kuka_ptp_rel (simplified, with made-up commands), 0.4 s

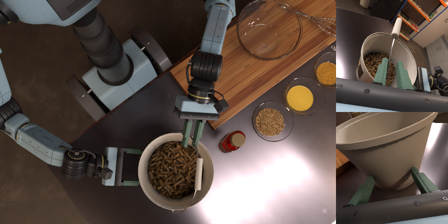R joints 13 30 -17 101 -113 45 -36, 525 -167 84, 63 66 -41, 72 -69 0, 81. L joints 51 24 -51 100 -129 49 30, 560 -16 225, 56 -70 -44, -60 -71 37, 20. Torso joints 385. Camera 564 -85 1047, -13 9 -99, 65 76 -1

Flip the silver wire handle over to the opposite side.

R: PTP_REL {A1 0.01, A2 -0.02, A3 0.00, A4 0.01, A5 -0.06, A6 0.01, A7 0.06}
R: GRIP(77.5)
L: PTP_REL {A1 3.26, A2 1.33, A3 -4.42, A4 0.63, A5 6.50, A6 -2.93, A7 -15.67}
L: GRIP(15.7)
